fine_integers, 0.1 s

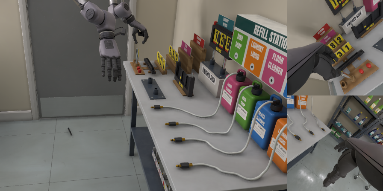R 616 91 984, 0 0 -100, 100 0 0, 96, tips 15 -12 123, 26 105 124, 5 106 125, -16 106 122, -40 102 103. L 37 405 936, -1 6 -100, -25 -97 -5, 28, tips 15 -25 125, 22 -68 126, 5 -68 125, -11 -40 66, -27 -38 59. Base. Camera 1719 -194 1453, -83 32 -45, 33 94 6
61574,9074,98375,-22202,-22217,5,9600,1501,-1203,12307,2592,10541,12444,500,10632,12533,-1610,10617,12175,-3972,10201,10319,3721,40548,93574,-30605,3830,234,2753,1479,-2548,12451,2237,-6828,12555,500,-6774,12517,-1129,-4001,6626,-2706,-3770,5932,0,0,0

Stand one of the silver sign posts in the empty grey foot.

61591,9102,98378,-22212,-22217,-11,9600,1499,-1201,12307,2592,10539,12445,500,10631,12533,-1610,10615,12175,-3972,10200,10320,-1092,40330,92174,-30737,2626,269,2766,1506,-2540,12414,2196,-6840,12552,500,-6816,12477,-1149,-3999,6637,-2736,-3763,5942,13,-17,2
